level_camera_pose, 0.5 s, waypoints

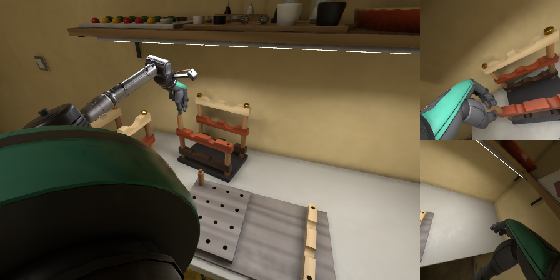R 429 193 93, 0 100 0, 82 0 57, 96, tips 15 -12 123, 21 106 124, 4 106 125, -13 107 122, -28 104 102. L -117 333 736, 0 100 4, -24 4 -97, 9, tips 16 -32 125, 24 -54 125, 6 -59 125, -10 -42 59, -22 -40 54. Base. Head 56 33. Camera 617, -1 55 84, 100 1 0
R607548273500600500582500557096t500500500i500500500m500500500r500500500l500500500 L471583434500600504476504403009t500500500i500500500m500500500r500500500l500500500 B500500500 E500500

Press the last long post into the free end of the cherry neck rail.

L488614398500600504476504403032t499509500i500484501m500489500r500501506l501501506
